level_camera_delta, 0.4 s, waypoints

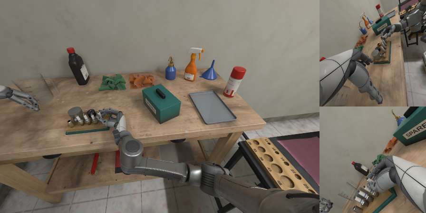R -260 412 396, -95 -1 31, 31 0 95, 6, tips 17 40 134, 26 62 135, 6 63 135, -11 46 60. L -534 345 332, 0 100 1, -73 1 -68, 104, tips 9 10 133, 25 -112 135, 6 -113 135, -11 -113 131. Base. Head -8 42. Camera 647, 0 67 74, 100 0 0

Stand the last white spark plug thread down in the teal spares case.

R500505500500500500494t500517494i498491497m500491496r500500500 L500500500t500500500m500500500 B500500500
